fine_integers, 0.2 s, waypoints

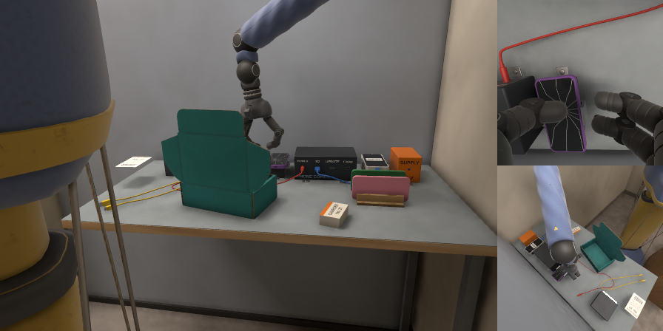R 549 -660 97, -9 -13 -99, 68 72 -15, 28, tips 0 -26 158, 15 24 160, -15 25 160. Base. Camera -478 -249 400, 90 -31 -31, -34 -94 -5
54916,-66030,9697,-11454,-28775,2356,2792,0,-2595,15824,1517,2443,16020,-1517,2451,15995,0,0,0

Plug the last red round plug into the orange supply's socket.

59620,-62961,9745,-12966,-28400,1557,2765,0,-2587,15826,1517,2501,16057,-1517,2493,15990,1,0,3
